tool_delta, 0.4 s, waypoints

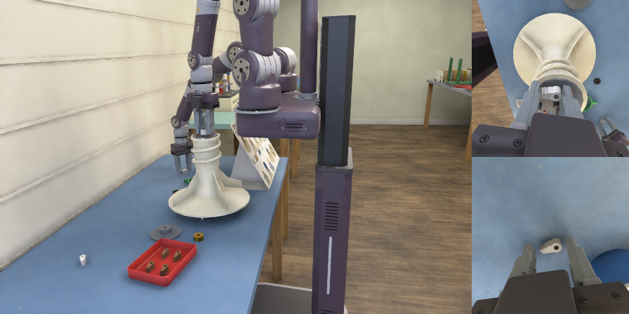R -262 523 1563, -1 100 1, 77 0 63, 46. L -111 252 1143, 0 100 0, -89 0 46, 31. Base. Camera 548, -1 29 96, 100 4 0

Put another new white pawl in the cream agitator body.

R500499507500500500500 L500500508500500500469 B500500500
